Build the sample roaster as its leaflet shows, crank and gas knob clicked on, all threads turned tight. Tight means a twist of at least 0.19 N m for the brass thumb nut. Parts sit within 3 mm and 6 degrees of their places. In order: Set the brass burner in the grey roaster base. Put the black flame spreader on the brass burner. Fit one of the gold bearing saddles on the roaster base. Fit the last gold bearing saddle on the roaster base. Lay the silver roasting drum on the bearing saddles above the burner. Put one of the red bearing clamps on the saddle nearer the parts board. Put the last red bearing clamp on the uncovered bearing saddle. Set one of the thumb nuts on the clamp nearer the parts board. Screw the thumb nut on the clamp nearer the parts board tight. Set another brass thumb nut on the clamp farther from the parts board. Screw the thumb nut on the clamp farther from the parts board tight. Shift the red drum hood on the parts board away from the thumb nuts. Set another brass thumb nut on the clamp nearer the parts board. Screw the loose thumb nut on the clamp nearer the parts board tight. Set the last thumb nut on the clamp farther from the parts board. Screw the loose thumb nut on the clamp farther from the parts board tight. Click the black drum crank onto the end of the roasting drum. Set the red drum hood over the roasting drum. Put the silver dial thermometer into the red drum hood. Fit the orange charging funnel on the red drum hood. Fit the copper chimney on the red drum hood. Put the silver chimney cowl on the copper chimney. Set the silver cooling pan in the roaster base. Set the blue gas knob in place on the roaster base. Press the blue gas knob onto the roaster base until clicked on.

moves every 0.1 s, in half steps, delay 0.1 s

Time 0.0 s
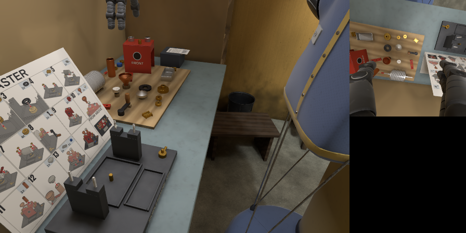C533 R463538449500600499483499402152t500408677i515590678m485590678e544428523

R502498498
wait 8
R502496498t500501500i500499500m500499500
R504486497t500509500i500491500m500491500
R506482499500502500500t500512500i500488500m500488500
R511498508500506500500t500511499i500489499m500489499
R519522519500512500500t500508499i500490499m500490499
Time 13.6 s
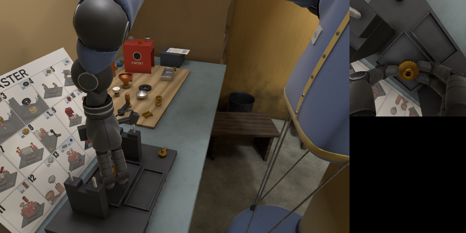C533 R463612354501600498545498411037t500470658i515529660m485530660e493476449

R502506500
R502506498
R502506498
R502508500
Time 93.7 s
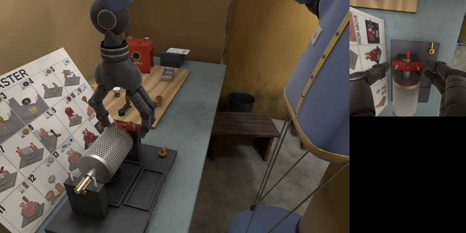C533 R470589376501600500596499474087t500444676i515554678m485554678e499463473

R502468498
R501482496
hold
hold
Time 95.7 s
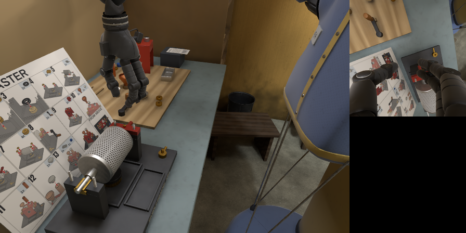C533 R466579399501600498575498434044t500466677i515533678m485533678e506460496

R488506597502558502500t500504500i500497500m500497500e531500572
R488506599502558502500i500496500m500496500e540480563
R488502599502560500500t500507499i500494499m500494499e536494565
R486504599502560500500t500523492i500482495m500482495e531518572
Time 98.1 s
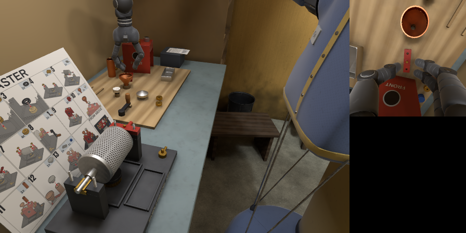C533 R449606513500600500400500491031t500472677i515526678m485526678e540484561

R502512498e494516501
Re496506499
hold
hold
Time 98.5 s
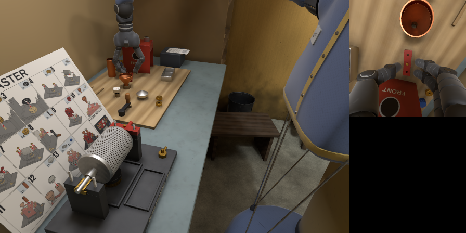C533 R449608513500600500400500491031t500472677i515526678m485526678e540485561

hold
hold
R504508499
R504518499
R504520499
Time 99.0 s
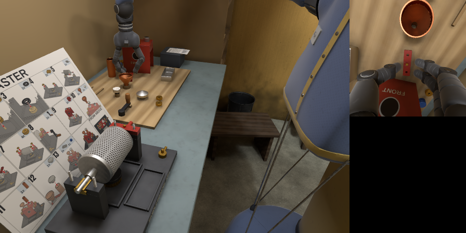C533 R450609513500600500400500491031t500472677i515526678m485526678e540485561

R502514498
R502510498
R502506498
hold
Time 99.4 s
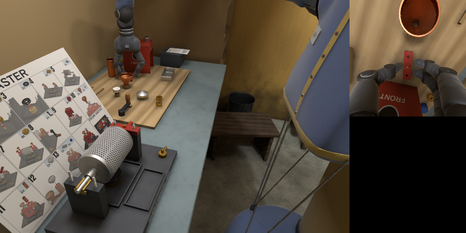C533 R450613513500600500400500491031t500472677i515526678m485526678e539488561

R502498498
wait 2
Rt500505500i500496500m500496500
hold
Rt500505500i500496500m500496500
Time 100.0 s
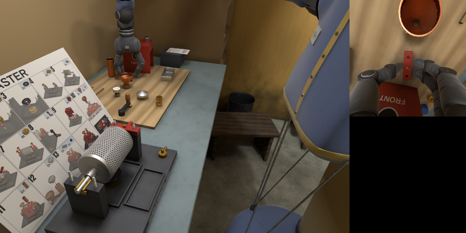C533 R450614513500600500400500491027t500475677i515525678m485524678e539488561

Rt500505500i500496500m500496500
Rt500505500i500496500m500496500
Rt500499500i500496500m500496500
Rt500502499i500499500m500499500
Rt500505498i500498499m500498499
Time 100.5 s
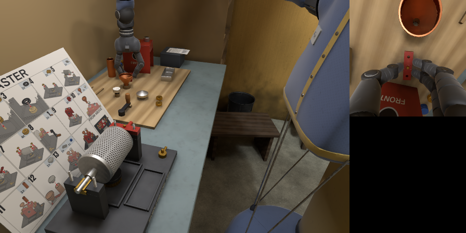C533 R450614513500600500400500491019t500478677i515520678m485520678e539488561

Rt500509497i500496498m500496498
Rt500509497i500495498m500495498
R506498497
R511496494m500494498
R519496489
R526498486i500494498
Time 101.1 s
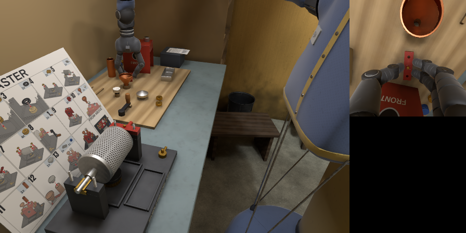C533 R451614513500600500400500491017t500481676i515521678m485520678e540488562

R530496485
R532496485e509500507
R530498483e509498507
R530496483
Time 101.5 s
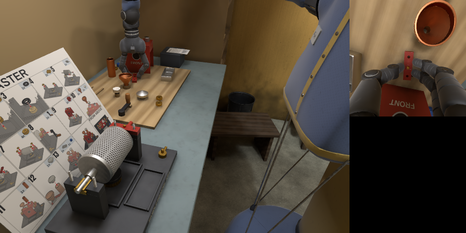C533 R457614510500600500400500491017t500481676i515520678m485520678e543488564

R530496485
R532498485
R530498485
R526496486
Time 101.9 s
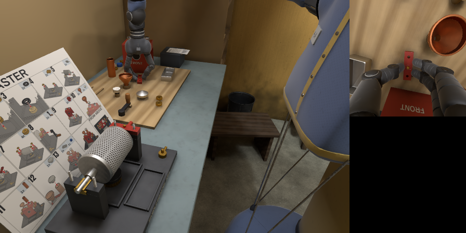C533 R463614508500600500400500491017t500481676i515520678m485520678e545488566

R521498489
R515498492
R513498494
R511498494
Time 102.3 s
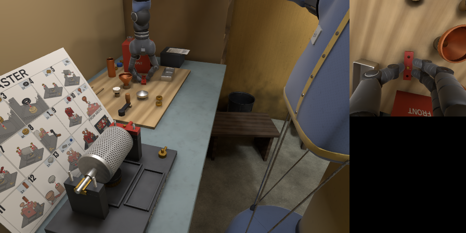C533 R467614506500600500400500491017t500481676i515520678m485520678e547488567

R507498495
hold
hold
Rt500505499i500496499m500495499
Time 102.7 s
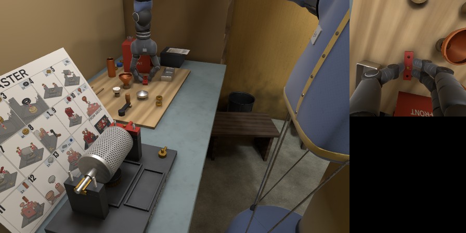C533 R468614505500600500400500491017t500481676i515520678m485520678e547488568

Rt500502500i500499500m500498500
Rt500499500i500501500m500501500
Rt500498500i500502500m500502500
Rt500497500i500503500m500503500
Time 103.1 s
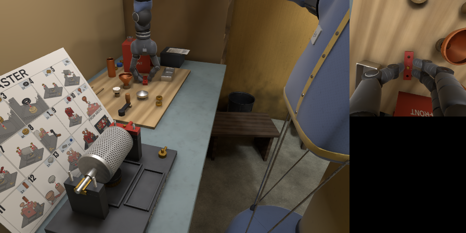C533 R468614505500600500400500491018t500480677i515521678m485521678e547488568

Rt500496500i500504500m500504500
Rt500487500i500512500m500511500
Rt500480500i500519500m500519500
R502496498t500475500i500524500m500524500
